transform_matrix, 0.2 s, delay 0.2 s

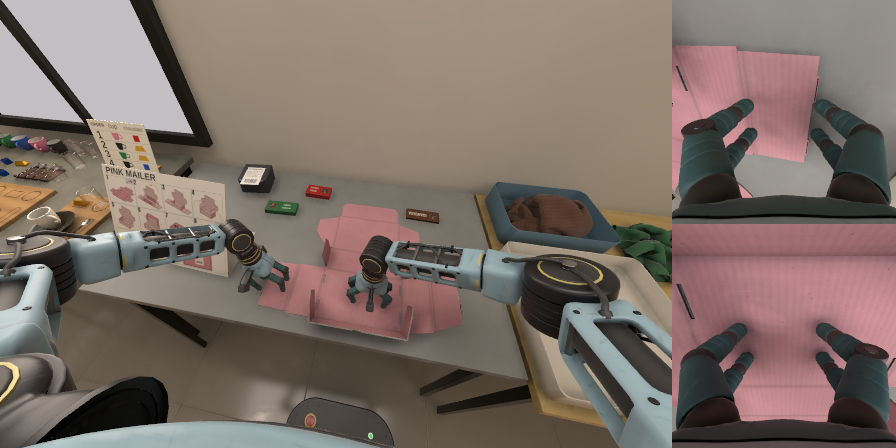R 439 -22 817, 0 0 -100, -2 100 0, 71, tips 19 -46 131, 19 41 131, -19 46 131, -19 -44 131. L 425 269 829, 0 -21 -98, -2 98 -21, 63, tips 19 40 131, 19 -39 131, -19 -39 131, -19 40 131. Base. Camera 126 16 1484, 65 12 -75, 19 -98 0
right matrix: -1.000 -0.016 0.002 0.439 -0.016 1.000 -0.001 -0.022 -0.002 -0.001 -1.000 0.817; gripper: 0.071; thumb: 0.019 -0.046 0.131; index: 0.019 0.041 0.131; middle: -0.019 0.046 0.131; ring: -0.019 -0.044 0.131
left matrix: -1.000 -0.018 0.004 0.425 -0.018 0.977 -0.214 0.269 0.000 -0.214 -0.977 0.829; gripper: 0.063; thumb: 0.019 0.040 0.131; index: 0.019 -0.039 0.131; middle: -0.019 -0.039 0.131; ring: -0.019 0.040 0.131
base: 0.000 0.000 0.000

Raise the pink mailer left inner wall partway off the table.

right matrix: -1.000 -0.019 0.000 0.438 -0.019 1.000 0.002 -0.024 0.000 0.002 -1.000 0.805; gripper: 0.079; thumb: 0.019 -0.048 0.131; index: 0.019 0.048 0.131; middle: -0.019 0.047 0.131; ring: -0.019 -0.048 0.131
left matrix: -1.000 -0.010 -0.001 0.427 -0.009 0.978 -0.207 0.258 0.003 -0.207 -0.978 0.817; gripper: 0.064; index: 0.019 -0.040 0.131; middle: -0.019 -0.040 0.131; ring: -0.019 0.041 0.131
